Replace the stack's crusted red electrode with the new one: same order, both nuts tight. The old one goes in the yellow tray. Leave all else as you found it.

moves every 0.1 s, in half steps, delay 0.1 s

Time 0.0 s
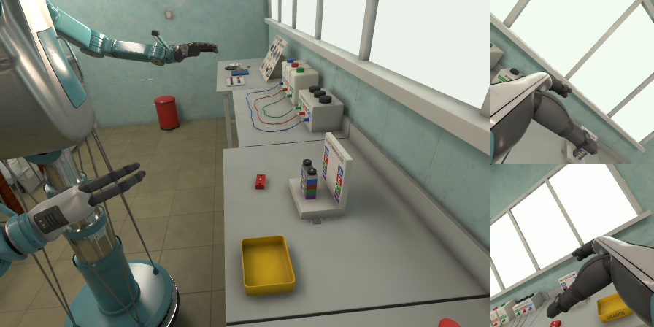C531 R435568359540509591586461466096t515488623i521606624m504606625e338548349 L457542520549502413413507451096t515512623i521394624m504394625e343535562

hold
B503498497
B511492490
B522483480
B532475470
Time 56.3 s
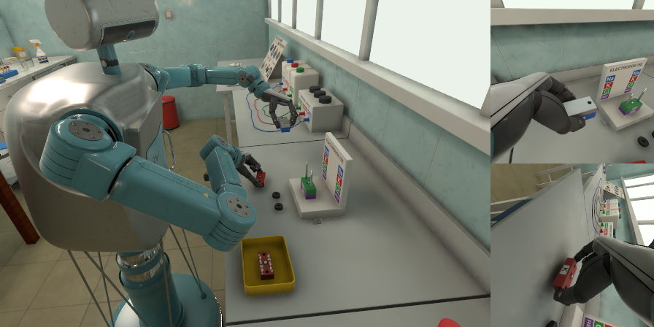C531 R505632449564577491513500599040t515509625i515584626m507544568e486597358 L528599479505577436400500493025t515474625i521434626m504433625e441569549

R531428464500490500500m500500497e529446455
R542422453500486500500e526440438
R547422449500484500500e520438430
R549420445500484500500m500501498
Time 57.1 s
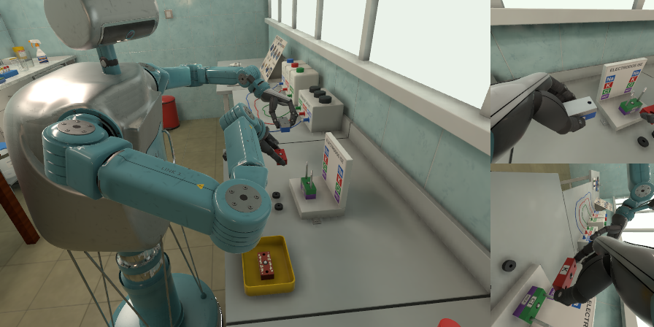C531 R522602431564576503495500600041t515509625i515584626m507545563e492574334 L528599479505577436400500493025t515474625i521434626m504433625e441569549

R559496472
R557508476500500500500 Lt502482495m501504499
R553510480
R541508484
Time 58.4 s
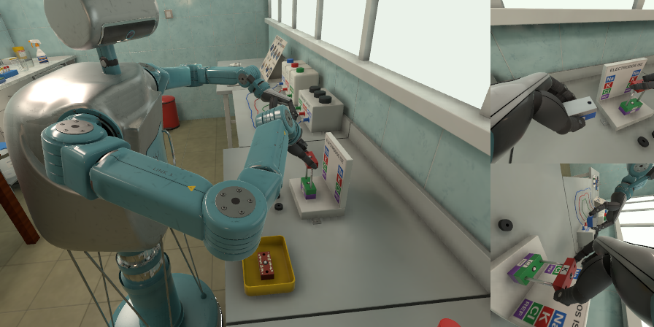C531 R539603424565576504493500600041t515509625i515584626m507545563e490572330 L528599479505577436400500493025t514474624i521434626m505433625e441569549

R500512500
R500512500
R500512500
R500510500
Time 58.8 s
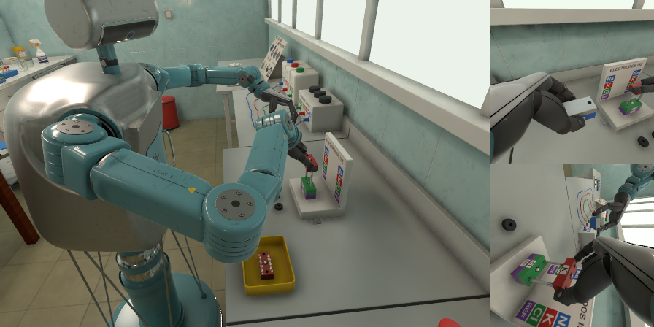C531 R539605424565576505492501600041t515509625i515584626m507545563e490574330 L528599479505577436400500493025t514474624i521434626m505433625e441569549

hold
hold
hold
R499508498
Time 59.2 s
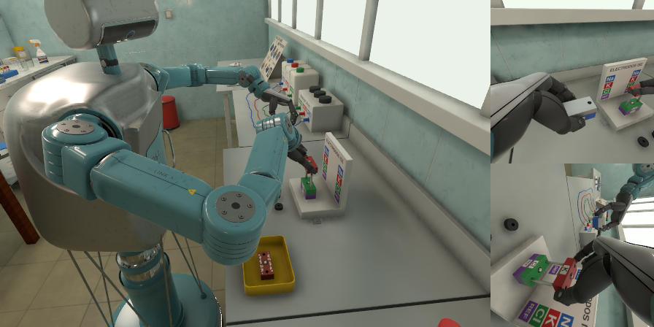C531 R539606424565576505492501600041t515509625i515584626m507545563e490575330 L528599479505577436400500493025t514474624i521434626m505433625e441569549

R499518498
R500530500 Lt504482495m499505499
R500536500
R498540501
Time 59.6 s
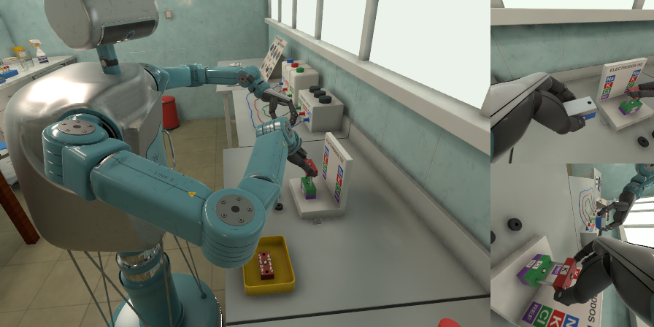C531 R539610424565576505492500600041t515509625i515584626m507545563e489576330 L528599479505577436400500493025t514474624i521434626m505433625e441569549

R498540501
R498534501
R499526498
R499516498
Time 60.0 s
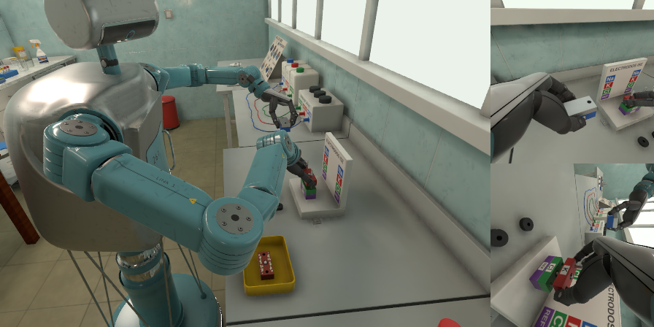C531 R539618424565576505492501600041t515509625i515584626m507545563e488581330 L528599479505577436400500493025t516474625i521434626m504434625e441569549

R500510500t502519498
hold
Lt501482495
hold
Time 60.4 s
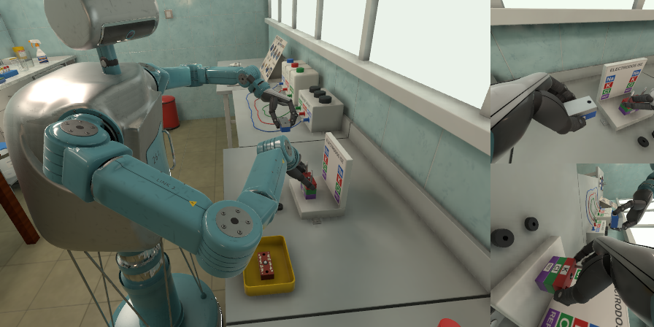C531 R539620424565576505492501600041t515509624i515584626m507545563e487582331 L528599479505577436400500493025t516474625i521434626m504434625e441569549

hold
R499500498t501509500i500491500
Rt499500500i500499500
Rt500499500i500501500
R498500501t500499500i500501500
R493492500t500498500i500502500
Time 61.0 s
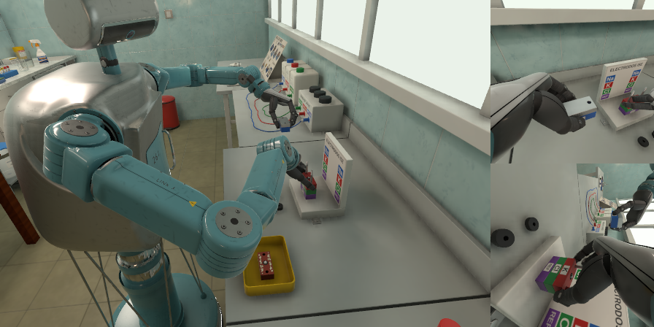C531 R539620424565576505492500600043t515507624i515586626m507545563e487582330 L528599479505577436400500493025t515474624i521434626m504433626e441569549

R484484499t500497500i500502500e502490493
R476472495500502500500t500493500i500507500m500499504e502486489
R469468496502506503500t500495500m500498507e499490488
R470470493505514506500m500498507
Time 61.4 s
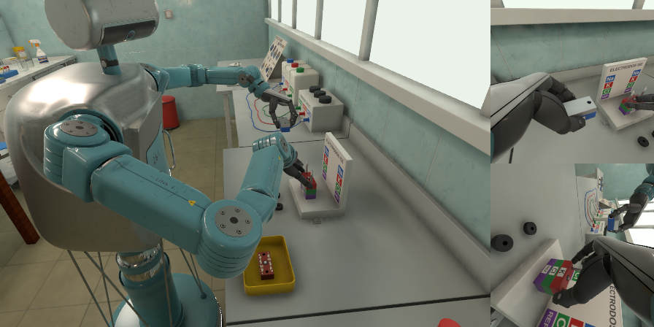C531 R535616423565576504493500600050t515502625i515591626m507544565e487580328 L528599479505577436400500493025t515474624i521434626m504433626e441569549

R472478489507520510500m500500506
R476490485508526514500m500501505
R481496485511532517500
R482498486511534517500
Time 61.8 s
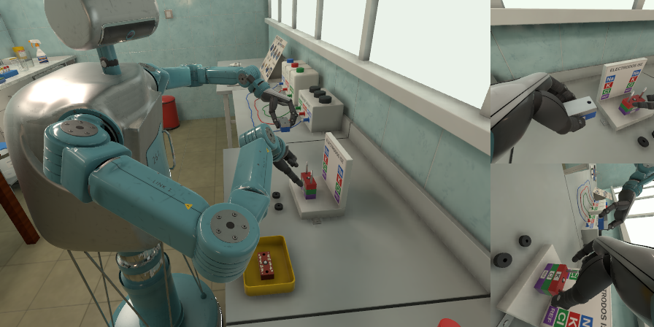C531 R529613421558581499509495599053t515501625i515593626m507543573e486582327 L528599479505577436400500493025t515474624i521434626m504433626e441569549

R482498486511532517500
R482498483511532517500 L501500492
R482498483511534517500 L504498479
R482500483511534517500 L510498457
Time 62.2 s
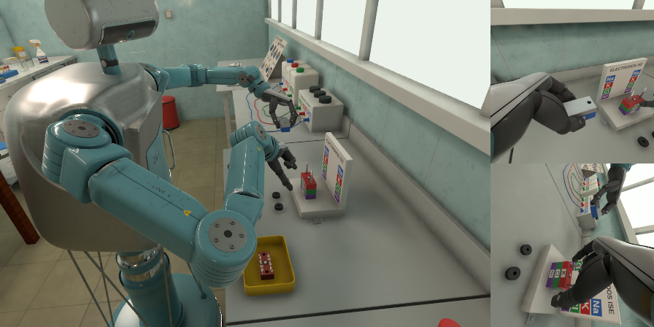C531 R525613418548587493531490595053t515501625i515593626m507544574e485585327 L528599478505577436400500493025t515474624i521434626m504433626e441569549

R482500483511532517500 L515498434
R482500483511532517500 L519500415
R485502486511532517500 L521498406
R487510492511534517500 L522498403
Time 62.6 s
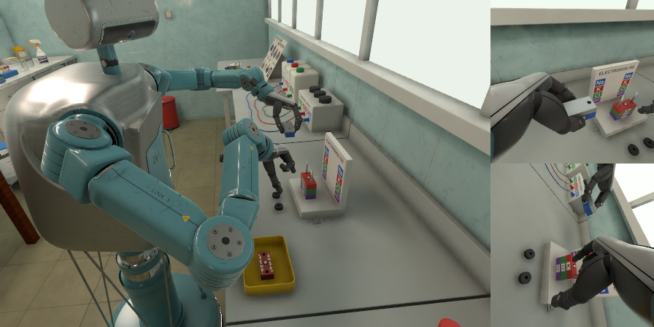C531 R521613414535593491554488583053t515501625i515593626m507544574e484588328 L531599466505577436400500493025t515474624i521434626m504433626e450573543

R492516496511534517500 L520498404
R494520502511532517500 L519500405e564514439
R497522502511532517500 L518500408e560510437
R496524505511532517500e499516518 L517502417e550510440
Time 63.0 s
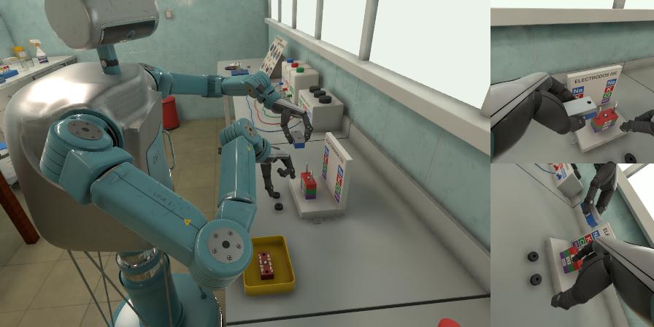C531 R519616413520598491574491567053t515501625i515593626m507544574e483592331 L535599445505577436400500493025t515474624i521434626m504433626e464578531

R496526505511532517500 L516508428
R496526505511532517500 L514510442t502483495i499512497m501505498
R497524502511530514500 L509512453
R498516501507522510500 L507510467
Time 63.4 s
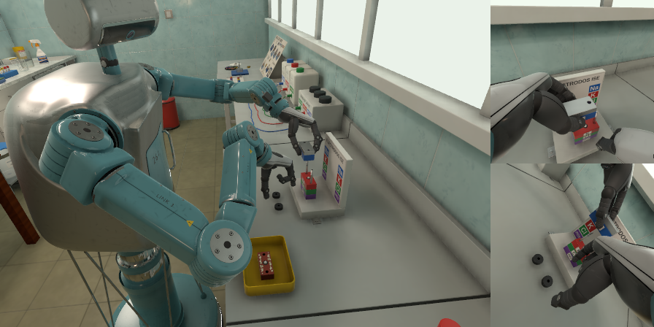C531 R517621414506600496588497547053t515501625i515593626m507544574e482596335 L539600430505577436400500493025t515474624i521434626m504433626e473580520

R498510501505514506500 L503506478
L502502489
R498502501501502502500
hold
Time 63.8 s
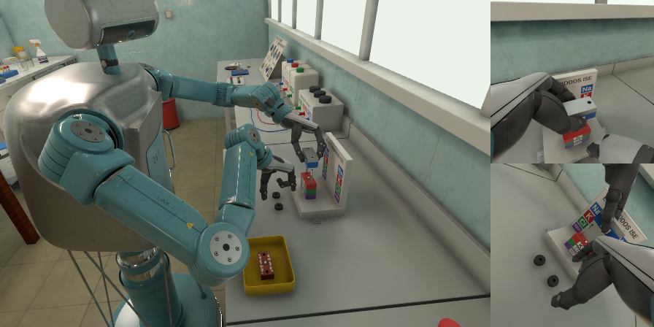C531 R517624415500600500593499536053t515501625i515593626m507544574e481598337 L540602424505577436400500493025t515474624i521434626m505433625e476582515

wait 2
Rt500505500i500496500 L501502502
Rt500510500i500490500 L501506502497500500500
Rt500511500i500489500 L500510503
Rt500511500i500490500 L500512503497500500500
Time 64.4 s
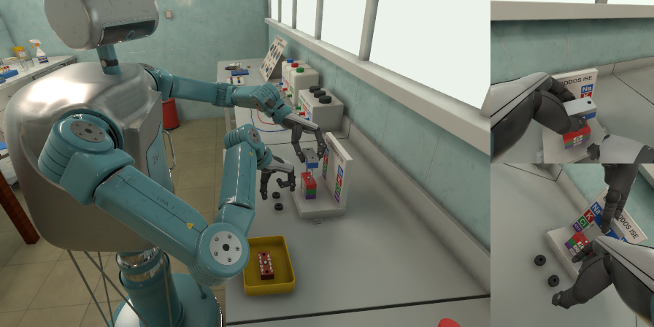C531 R517624415500600500593500536047t515505625i515589626m507544574e481598337 L540603425505576436400500493025t515474624i521434626m505433625e475582515

Rt500510500i500489500 L501512502
Rt500509500i500489500 L501512502
Rt500508500i500494500 L500510500
Rt500502500i500496500 L500510500
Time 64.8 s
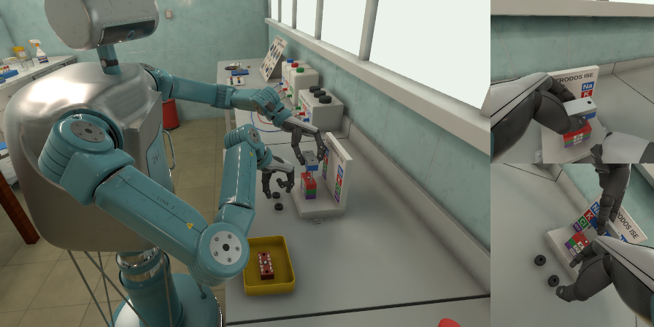C531 R517624415500600500593500536027t515517625i515575626m507544574e481598337 L540605425505576435400500493025t515474624i521434626m505433625e474584516

Rt500503500
Rt501503499i501494499 L500504500
Rt500501500i500499500
Ri500501500
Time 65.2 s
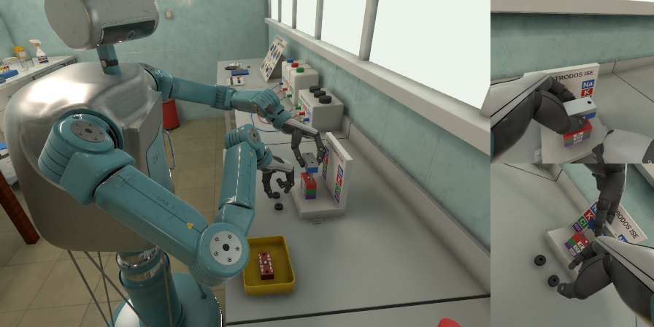C531 R517624415500600500593500536020t515522625i515570626m507544574e481598337 L540607425505576435400500493025t515474624i521434626m505433625e474585516

hold
R500506500 L500502500
R501518502 L500510500
R501532502 L500522500
R502542503 L500532500
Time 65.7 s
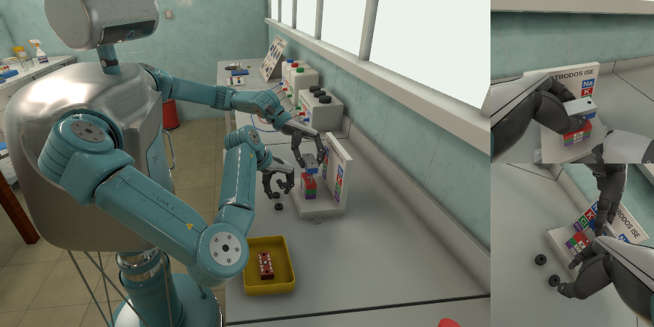C531 R517625415500600500593500536021t515522625i515571626m507544574e480599337 L540608425505576435400500493025t515474624i521434626m505433625e474585515

R501544502498500501500 L500534500
R501538502 L500530500e496508501
R500528500 L500520500
R500522500 L500512500
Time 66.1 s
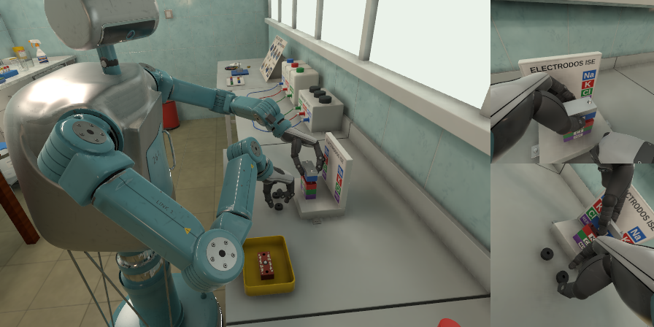C531 R517634415499600499593501536021t515522625i515571626m507544574e478602337 L540614425505576435400500493025t515474624i521434626m505433625e472588515

R500514500 L498508501
hold
hold
hold
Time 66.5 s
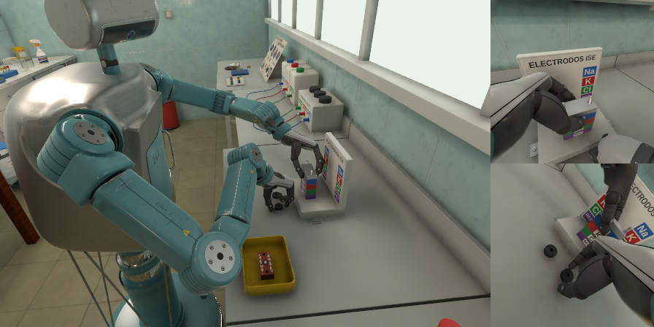C531 R517637415500600499593501536021t515522625i515571626m507544574e477603336 L540616425505576435400500493025t515474624i521434626m505433625e472589515

Rt500507500i500494500 Lt501491498i500506498m500503499
Rt500511500i500489500 Lt499500500i500501500m500501500
Rt500505499i500494499 Lt500501500i500499500m500499500
Rt501511497i502489497m500500497 Lt500501500i500498500m500498500
Rt501515495i502485495 Lt500502500i500498500m500497500
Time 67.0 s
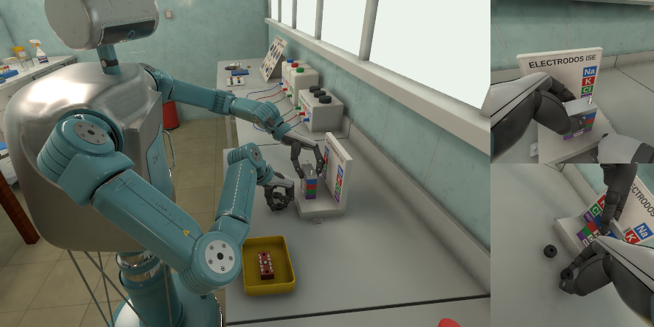C531 R517637415500600500593501536011t515528625i515565626m507544574e477603336 L540616425505576435400500493028t515475625i521433626m505433626e472589515

R500498500t501516495m500500497 Lt500502500i500497500m500497500
R500486500t501515496i502486496m500500497 L500492507t500508500i500491500m500492500
R500470500m500500497 L499482516t500506500m500494500
R503448500500502500500m500500497e521476504 L496466531i500495499
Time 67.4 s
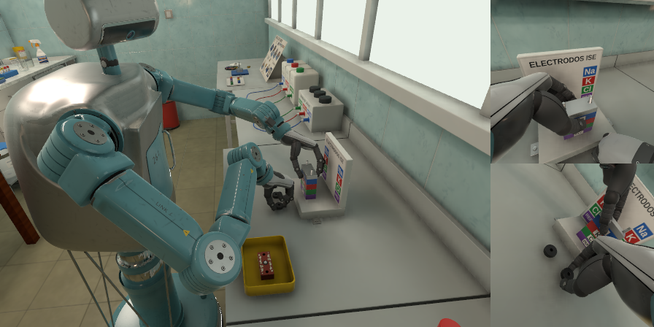C531 R517636415499600499593501536009t515530624i515564625m507544571e477603337 L540616425505576435400500493035t515478625i521429626m505428625e472588516

R508430501500506500500i502485495m500500497 L491456542
R518418504500510500500 L481454555
R526414505500514500500m500500497 L470460563
R534416505500518500500 L458466570
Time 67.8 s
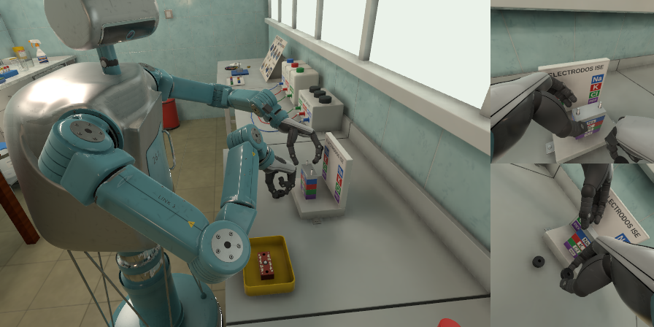C531 R519622415500600500595500533009t515530624i515564625m507544567e482597339 L538608434505576435400500492044t515482625i521424625m504424626e469584523

R539420505499520498500m500500497 L450470573501500502500i500501500
R549432505499518498500 L448472574e440464566
R559448505500512500500 L448474574e434460565
R564472504500506500500 L448474574
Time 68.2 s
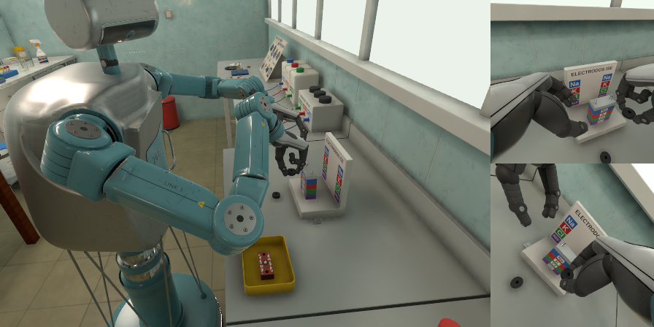C531 R527606416500600500598500520009t515530624i515564625m507544564e489589347 L528601449505576435400500492044t515483625i521424625m504424626e458578537

R562490506 L448474574501502502500
R546498505 L449474572
R526502501 L452476566
R510504500 L465482549
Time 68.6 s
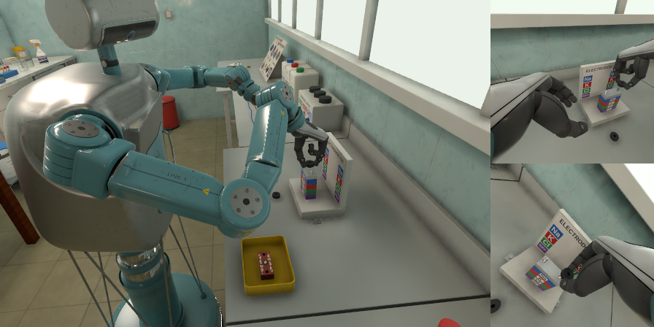C531 R539602418500600499598501517009t515530624i515564625m507544563e492584351 L517595465505576436400500493044t515483625i521425625m504424626e442570548

L477488533
L489494516
hold
hold
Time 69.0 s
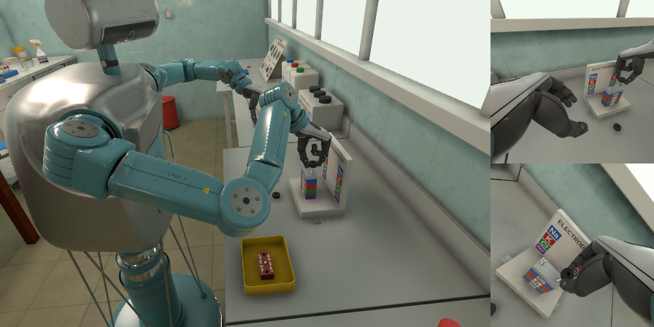C531 R541603418500600500598500517009t515530624i515564625m507544563e492584351 L512592472505576436400500493044t515483625i521425625m504424626e432564552

hold
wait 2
R499502498
R496506498
R496510498
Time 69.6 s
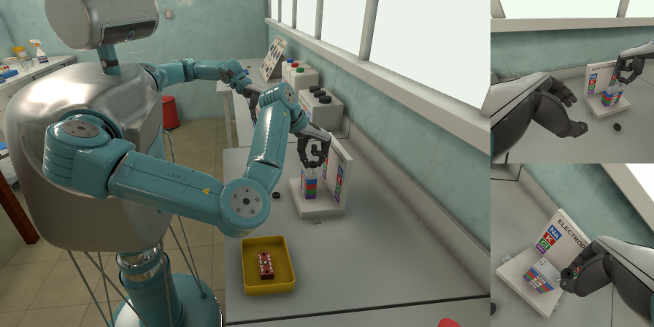C531 R540603417500600500598500517009t515530624i515564625m507544563e492585351 L512592472504576436400500493044t515483625i521425625m504424626e432565552

R499512498
R500512500
R500512500e499498496
R500512500
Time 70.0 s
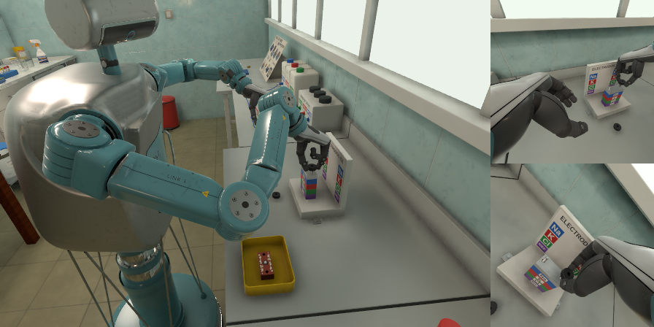C531 R540605417500600500598500517009t515530624i515564625m507544563e492586350 L512592472504576436400500493044t515483625i521425625m504424626e433565552

R500510500
R500510500
hold
hold
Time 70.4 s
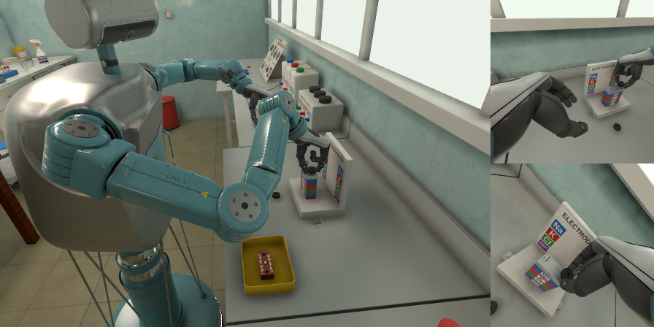C531 R540608417500600500599500517009t515530624i515564625m507544563e491586349 L512593472504576436400500493044t515483625i521425625m504424626e432564552

Rt501514496i502486496m500501499
Rt500507498i501493498
R500500500500502500500t500499500i500501500m500499500
Rm500499501
R500498500500500500500t500498500i500501500
R500492500t500498500i500502500
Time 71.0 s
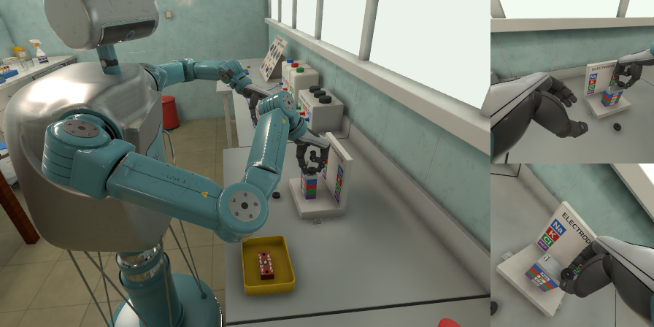C531 R540608417500600500599500517012t515528624i515566625m507544563e491586350 L512592472504576436400500493044t515483625i521425625m504424626e432564552

R496484501t500497500i500503500
R481476505t500495500i500505500m500500504
R462476509i500503500m500500506
R439490516500498500500m500499507
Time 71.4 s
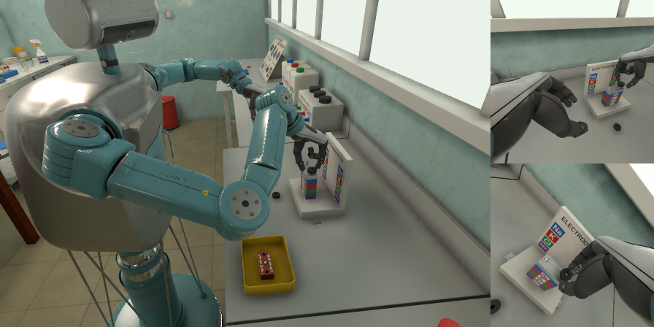C531 R537604418500600500599500517018t515524624i515570625m507544566e492585350 L512592472504576436400500493044t515483625i521425625m504424626e432564552

R426510521500496500500m499500506
R428538527498490501500m499500505
R440560530498484501500m500500502
R454576535501480502500m500500502
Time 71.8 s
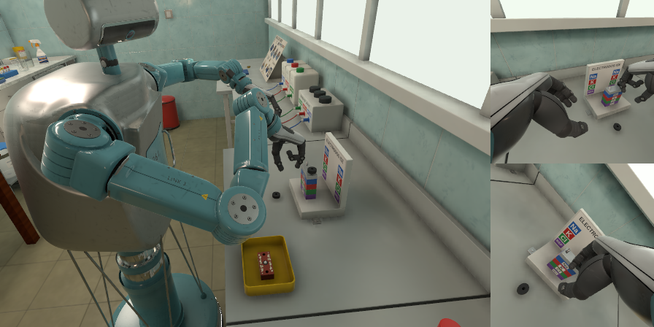C531 R523608423500600499598500522019t515523624i515571625m506543573e490589351 L512592472504576436400500493044t515483625i521425625m504424626e432564552

R465578534501480502500e479534496
R475564527500482500500
R485542516500488500500
R493520508
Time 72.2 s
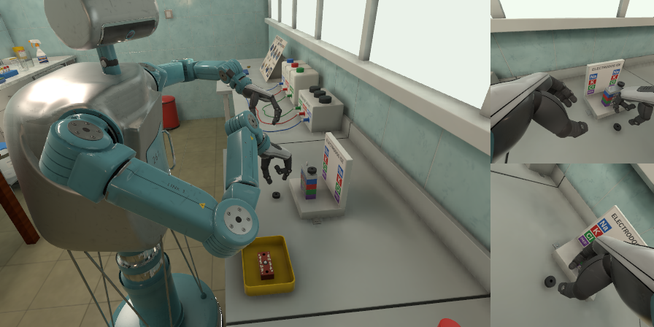C531 R516622429500600499594500535019t515523624i515571625m506543574e486596351 L512592472504576436400500493044t515483625i521425625m504424626e432564552

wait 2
R500500500
hold
R500506500
R502516499
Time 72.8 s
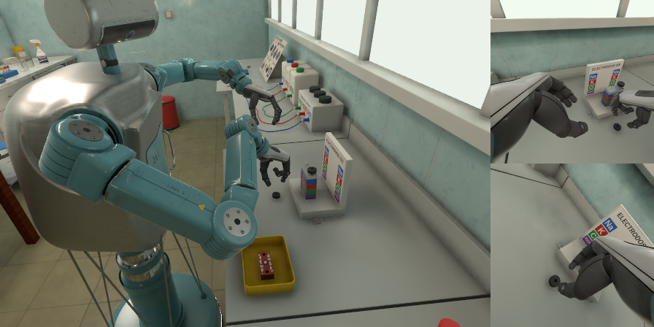C531 R516624429500600500593500536019t515523624i515571625m506543574e485598351 L512592472504576436400500493044t515483625i521425625m504424626e432564552

R502530499
R503542500
R503544500
R502538499
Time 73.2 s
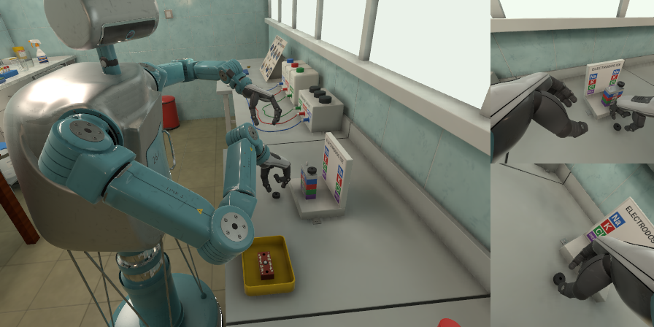C531 R516631430500600499593500536019t515523624i515571625m506543574e483600350 L512592472504576436400500493044t515483625i521425625m504424626e432564552

R502528499
R500522500
R500514500
R500506500
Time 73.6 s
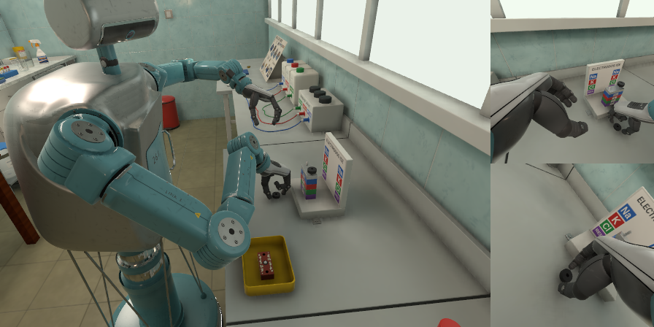C531 R517637429500600500593500536019t515523624i515571625m506543574e481603350 L512592472504576436400500493044t515483625i521425625m504424626e432564552

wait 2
Rt500505500i500495500
Rt500510500i500489500
Rt500503500i500496500
Rt501509498i502491497m500500498
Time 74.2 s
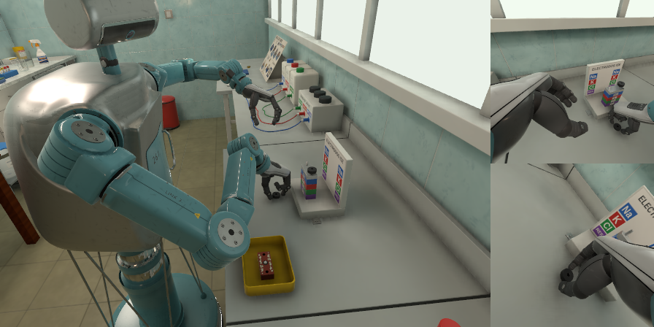C531 R517637429500600500593500536013t515527624i515567626m506543574e481603349 L512592472504576436400500493044t515483625i521425625m504424626e432564552

Rt501514496i502486495m500500497
R500498500t502515496i502486496m500500497
R500488500m500500497
R500474500m500500497
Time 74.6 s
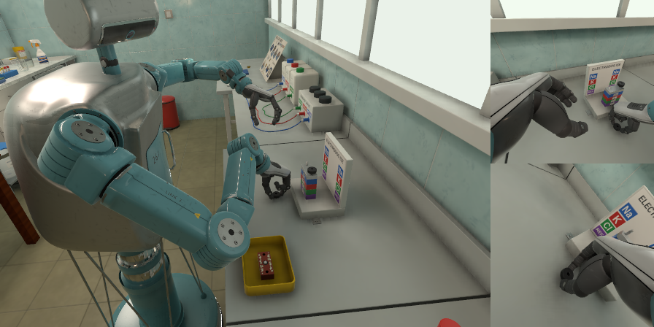C531 R517637429500600500593500536009t515529624i515564625m506543572e481603349 L512592472504576436400500493044t515483625i521425625m504424626e432564552

R503452500t501514496m500500497
R508430501500504500500m500500497e526468511
R517416499500510500500
R526410501500516500500m500500497
